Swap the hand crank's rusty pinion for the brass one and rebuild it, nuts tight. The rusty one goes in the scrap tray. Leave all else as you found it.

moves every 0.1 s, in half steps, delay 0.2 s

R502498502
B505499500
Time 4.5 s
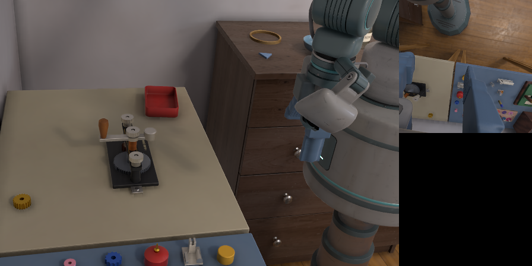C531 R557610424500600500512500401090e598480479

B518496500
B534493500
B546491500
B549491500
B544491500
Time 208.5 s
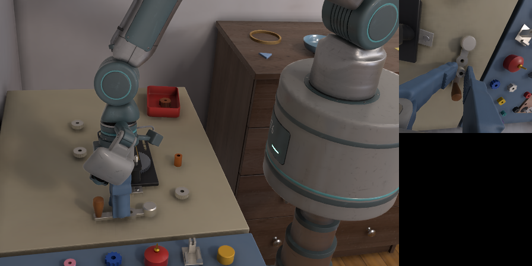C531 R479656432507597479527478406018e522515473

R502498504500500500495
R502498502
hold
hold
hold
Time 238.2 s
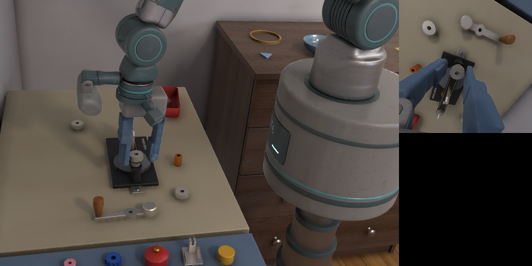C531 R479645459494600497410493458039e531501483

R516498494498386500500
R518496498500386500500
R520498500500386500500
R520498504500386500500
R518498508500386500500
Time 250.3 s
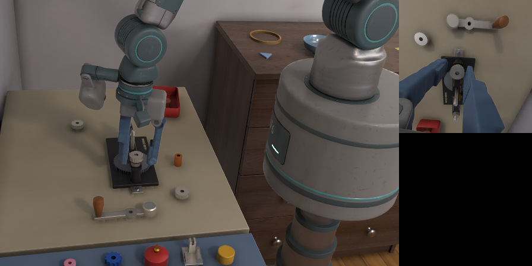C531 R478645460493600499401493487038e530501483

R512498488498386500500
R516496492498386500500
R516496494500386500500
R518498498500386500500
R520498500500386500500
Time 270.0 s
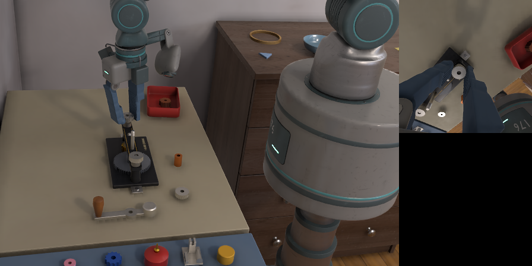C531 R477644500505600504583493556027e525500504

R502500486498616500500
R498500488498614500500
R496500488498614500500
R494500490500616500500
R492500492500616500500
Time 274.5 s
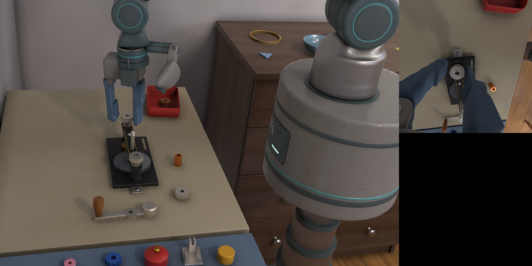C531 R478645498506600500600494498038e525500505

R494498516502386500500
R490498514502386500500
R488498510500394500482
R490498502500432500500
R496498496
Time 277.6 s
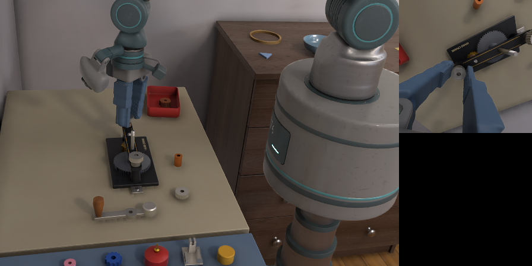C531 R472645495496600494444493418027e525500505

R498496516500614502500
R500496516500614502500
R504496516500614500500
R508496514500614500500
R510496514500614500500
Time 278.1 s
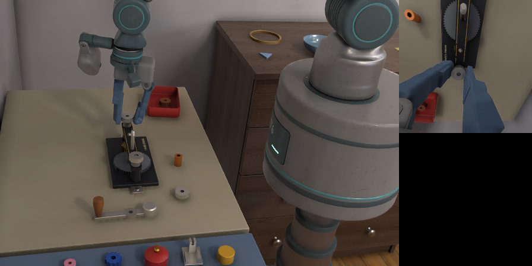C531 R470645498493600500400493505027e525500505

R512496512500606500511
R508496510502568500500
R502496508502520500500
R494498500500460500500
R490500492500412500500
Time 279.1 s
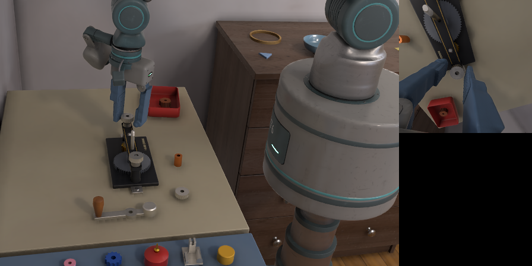C531 R469645499493600502404493525038e525501505

R510498484500386500500
R512496486500386500500
R514496488498386500500
R518498492498384500500
R518498494500384500500
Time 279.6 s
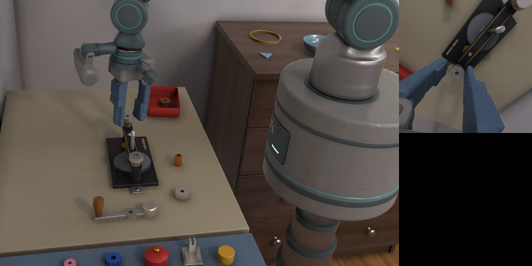C531 R470645495494600496428493431038e525500505

R520498498500386500500
R520498500500386500500
R518498506500386500500
R518498508500386500500
R516498510500386500500
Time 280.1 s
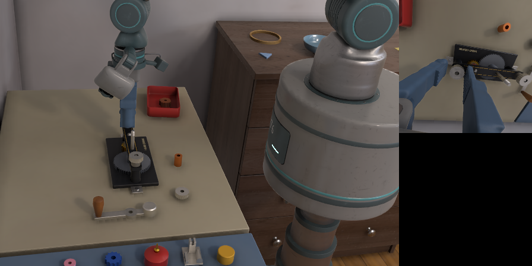C531 R475645494501600493522493403038e525500505

R514498514500386500500
R510498516502386500500
R506498518502386500500
R502498516502386500500
R500498518500386500500
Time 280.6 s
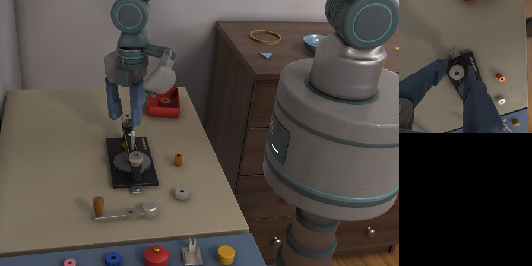C531 R478645497506600497594494468038e525500505

R498496516500386500500
R494496516500386500500
R490498512502386500500
R488498510502394500482
R492498502500432500500
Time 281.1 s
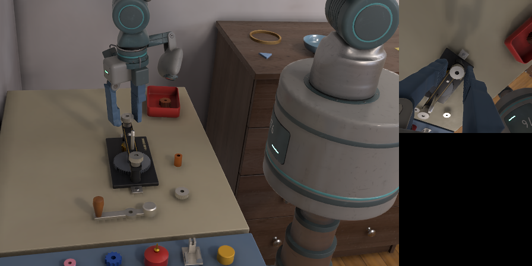C531 R477645501505600504576494564038e525500505

R496498496500474502500
hold
hold
hold
R502498500500500500492
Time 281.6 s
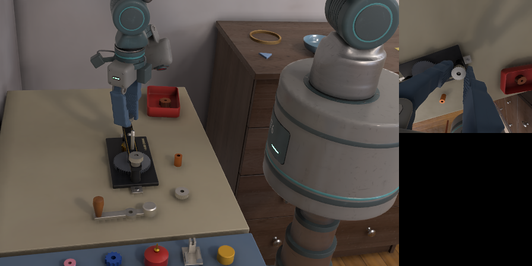C531 R475645502502600506535493593027e525501504

hold
hold
R508498496500546500500
R512498492500592500500
R512498490500614500500
R510498488498614498500
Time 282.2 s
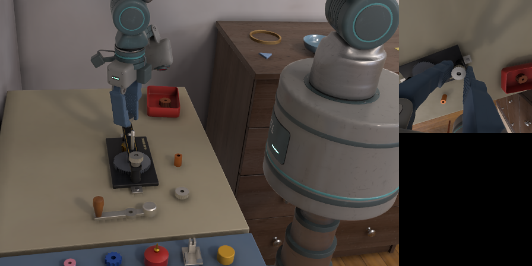C531 R475645502502600506545493589027e525501504

R508498486498614500500
R504498486500614500500
R502498486500612500500
R498498486498612500500
R496498486498614500500
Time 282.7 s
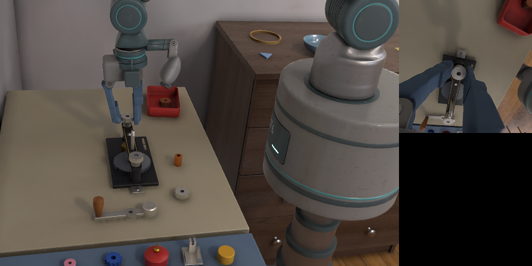C531 R477645499506600501600494507027e525501505

R494498488498614500500
R492498490500614500500
R490498492500614500500
R488498496498614500500
R488498498498614500500
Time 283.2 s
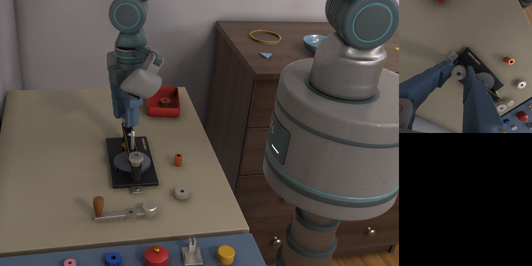C531 R476645495504600495558494419027e525501505

R488498502498614502500
R488498504500614502500
R490498506500614500500
R492498508498614500500
R494496510500614502500
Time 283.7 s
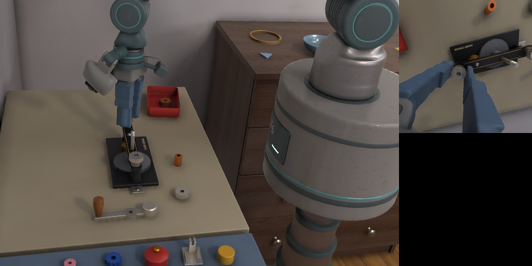C531 R472645495497600494461493408027e525500505

R496496512500614502500
R498498514500614502500
R502498514500614500500
R504498514500614500500
R508498512500614500500
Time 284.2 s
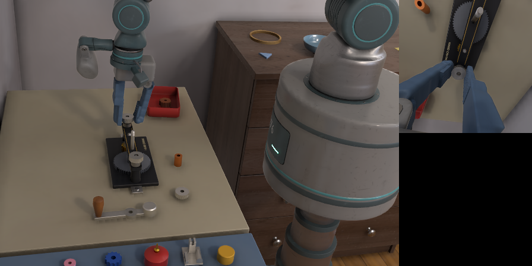C531 R470645498493600499401493485027e525500505

R510498512500614500500
R510498510500606500511
R506496508500570500500
R500496506500520500500
R494498500500460500500
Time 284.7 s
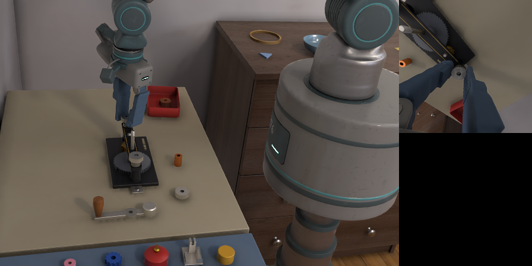C531 R471645501495600505434493575027e525500504

R492498492500412500500
R492498486500390502500
R494498484500386502500
R498498484500386500500
R502498484500386500500
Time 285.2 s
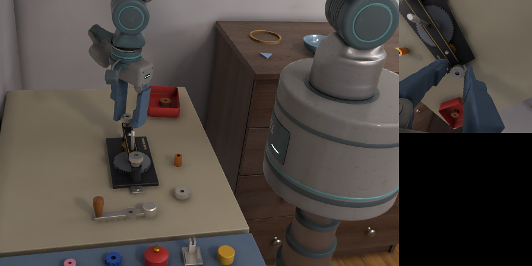C531 R470645500494600503411493545038e525501505

R506498484500386502500
R508496484500384502500
R512496484500384500500
R514498488500386500500
R516498492498386500500
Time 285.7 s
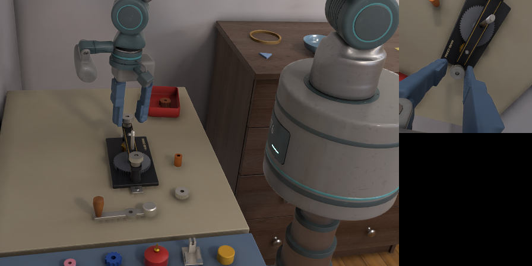C531 R470645496494600497416493447038e525501505

R518498494498386500500
R520498498500386500500
R520498500500386500500
R518498504500386500500
R518498508500386500500
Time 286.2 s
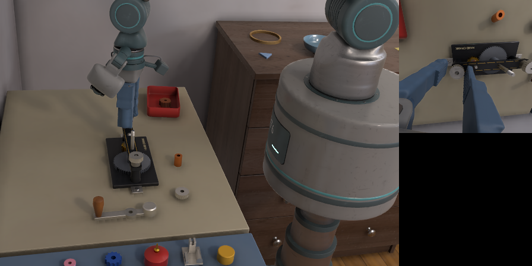C531 R474645494500600493501493400038e525501505

R516498512500386500500
R514498514500386500500
R510498516502386500500
R508498516502386500500
R504496516500386500500
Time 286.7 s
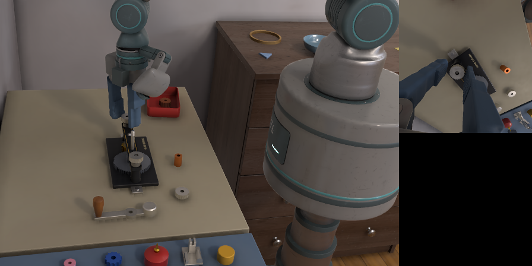C531 R477645496505600496586493449038e525501505

R500496518500386500500
R496498518502386500500
R492498516502386500500
R490498512500386500500
R488498510500394500482
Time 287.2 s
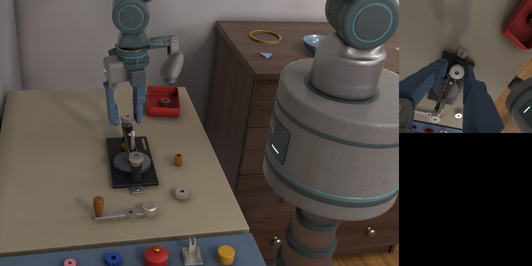C531 R478645500506600503588494547038e525501505

R492498502500432500500
R496498496500472500500
hold
hold
R504496498500502502492
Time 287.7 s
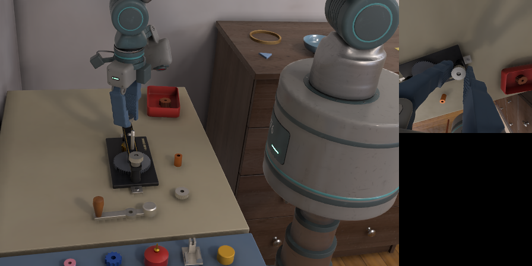C531 R475645502503600506535493593027e525501504

hold
hold
R508496496500546500500
R512496492500592500500
R512496490500614498500
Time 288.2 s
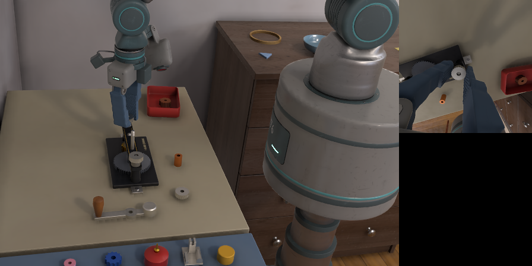C531 R475645502502600506536494593027e525501504

R510496488500614498500
R508496486500616500500
R504496484500614500500
R502496484500614500500
R498496484498614500500
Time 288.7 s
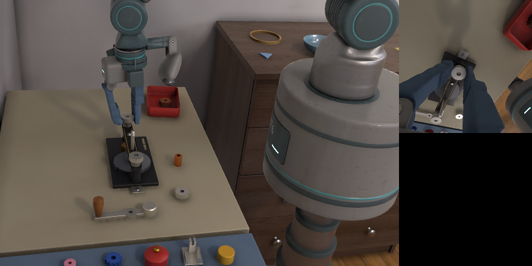C531 R477645499506600502596494528027e525501505

R496496486498614500500
R494496488498614500500
R490496490498614500500
R490496492498614500500
R488496494498614500500
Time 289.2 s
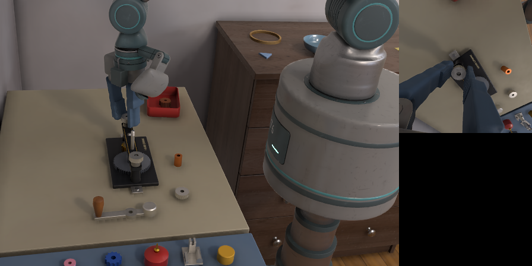C531 R476645496505600496574493433027e525501505

R488496498498614500500
R488496500500614500500
R488496504500614500500
R490496506500614502500
R490496510500612502500
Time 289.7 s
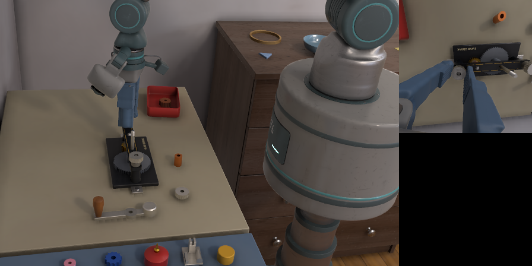C531 R473645495499600494481493402027e525501505

R494496512500612502500
R496496512500614502500
R498496514500614500500
R502496514500614500500
R504496514500614502500
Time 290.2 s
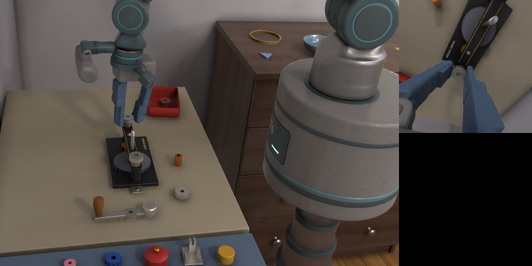C531 R470645497494600498407493465027e525500505

R508496514500614500500
R510496512500616500500
R512496510500608500511
R508496508500568500500
R502496506500520500500
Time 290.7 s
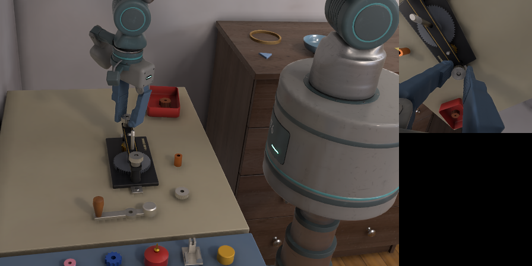C531 R471645500495600504422493562027e525501505

R494496502502460500500
R490498494502412500500
R490500486500390500500
R494498482498386500500
R498498482500386500500
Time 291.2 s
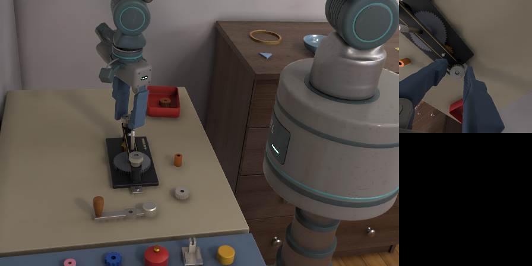C531 R470645501495600505422493562038e525501505

R502498484500384502500
R506498484500384502500
R508496484498386500500
R512496486500386500500
R514498488500386500500
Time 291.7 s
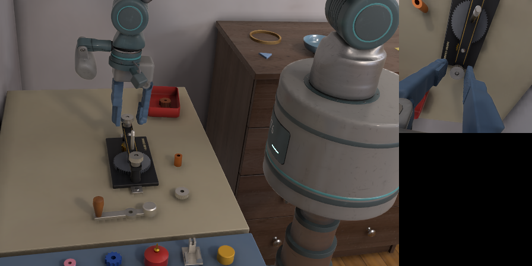C531 R469645497493600498407493465038e525501505

R518498490500386500500
R518498494498386500500
R520498498498386500500
R520498502500386500500
R518498504500386500500
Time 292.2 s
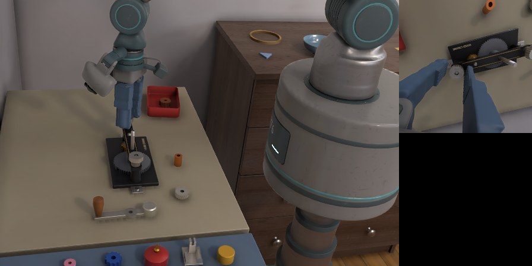C531 R473645494498600493481493402038e525501505

R518498508500386500500
R516498512500386500500
R514498514500384500500
R510496516502386500500
R506498516502386500500
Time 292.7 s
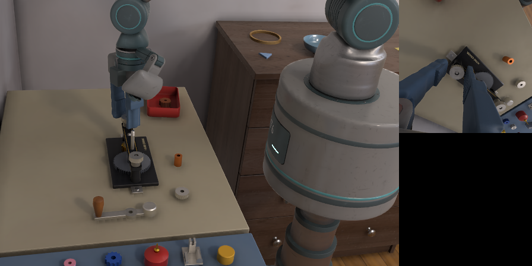C531 R477645495504600495574493433038e525501505

R504498516500386500500
R500498518500386500500
R496498518500386500500
R494498516502386500500
R490498512502386500500
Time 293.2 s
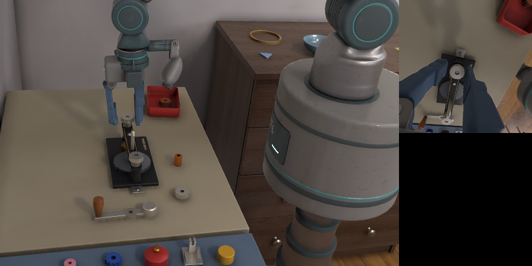C531 R478645499506600501596494528038e525501505

R488496508500394500478
R492498502500432500500
R498498496500482502500
R504498492500542502500
R510496492500586500500
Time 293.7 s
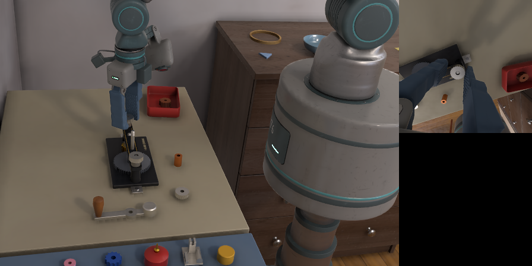C531 R475645502503600506537493593034e525501505

R510496492500592500500
R508496492500576500500
R506496492500564500500
R504496492500562500500
R504496492500562500500
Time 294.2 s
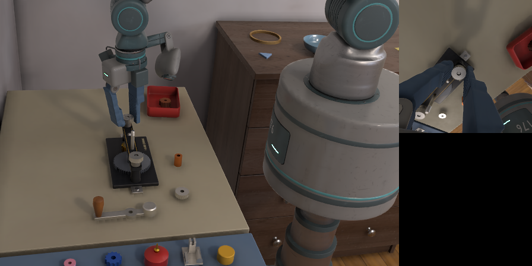C531 R477646500505600504581494558027e525501504

R504496492500556500500
R502496496500536500500
R502496498
hold
hold
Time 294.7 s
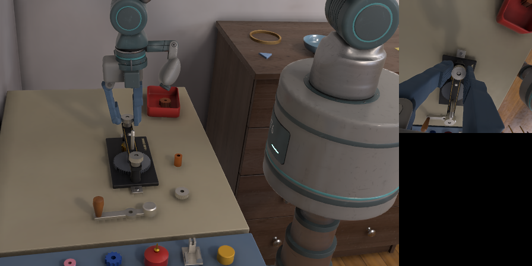C531 R477646499506600501599494514027e524501505

R502496496500528500500
R502496492500558498500
R500496492500572498500
R498496492500572500500
R498496492498572500500
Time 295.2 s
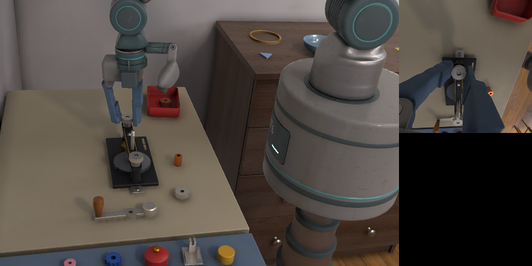C531 R477646498507600500600493493027e524501505

R498496492498568500500
R498496496500546500500
hold
hold
hold
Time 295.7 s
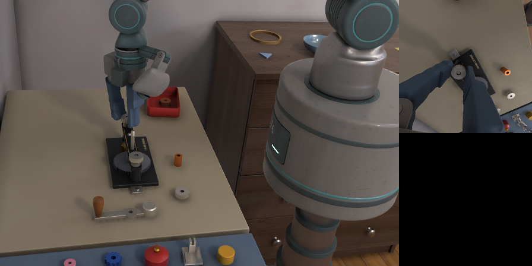C531 R476645496505600496581493442028e525501505

R500498498500528500500
R496498496500554500500
R496498496500566500500
R496498498498562500500
R498498500498542500500
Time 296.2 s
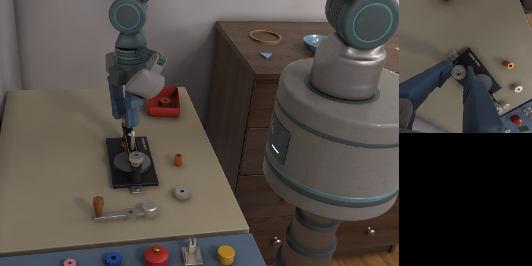C531 R476645496504600495568494427027e525501505

R500498500
hold
R500498502500502498500
hold
R500498502500502500500
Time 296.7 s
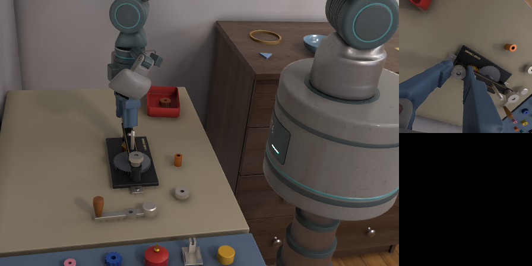C531 R475645495503600494545493411028e525501505

hold
hold
R502498500500500500500
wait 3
R502498502500500500510
R502498502500500500508
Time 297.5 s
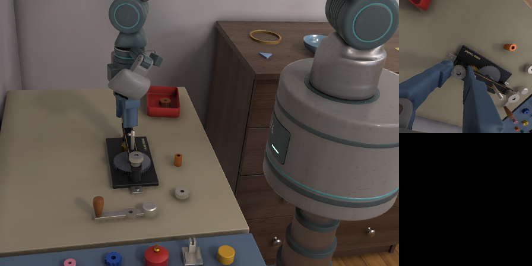C531 R475645495503600494544493411028e525501505

hold
hold
R500498502
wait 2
R502492500
R502482500
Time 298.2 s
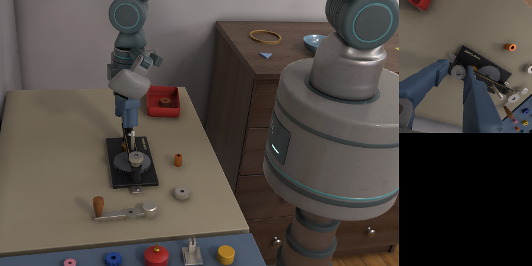C531 R475645495503600494544493411036e525501505

R502468500
R506460498500502500500
R514458494
R526464486502506500496
R548484474502510502500
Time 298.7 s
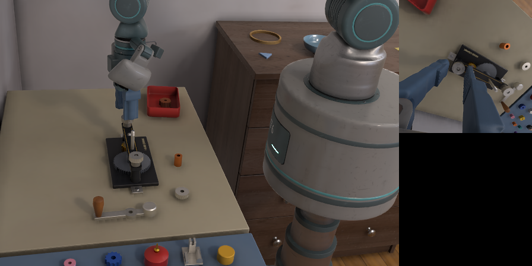C531 R476639495503600494544493410036e528498505

R566506462504514502495
R582522456504518502500
R586528453506520502500
R584532455506518502500
R576536458504516500500
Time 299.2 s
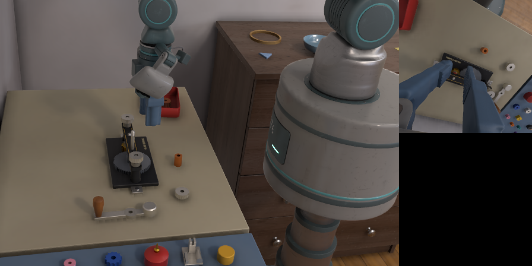C531 R491639486501600497533497406029e536492500

R554540472502512500500
R530540486500506500497
R512528496
R504512500
R502500500500500500500
